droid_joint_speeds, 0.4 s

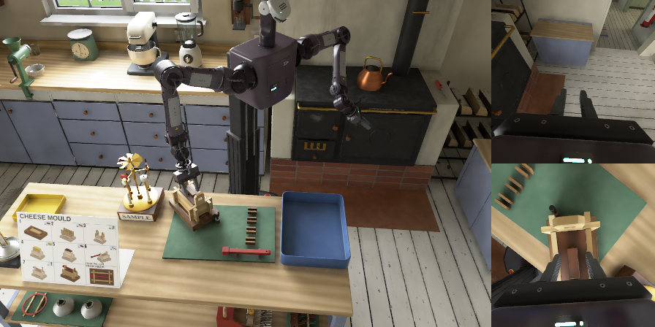R joints 28 120 -119 117 14 1 -98, 101 -523 145, 26 -3 -96, -10 -99 1, 48. L joints 21 88 -78 122 18 -62 -73, 410 447 179, 57 50 -65, 65 -76 -1, 26. Torso joints 888. Base. Camera 1194 -1201 1409, -55 52 -66, 70 72 -2

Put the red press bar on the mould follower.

[-0.09, 0.49, 0.37, 0.19, -0.18, 0.39, -0.15, 0.56, 0.00, 0.00, 0.00, 0.00, -0.01, 0.00, 0.00, 0.77, -0.001, 0.000, 0.000, 0.000]
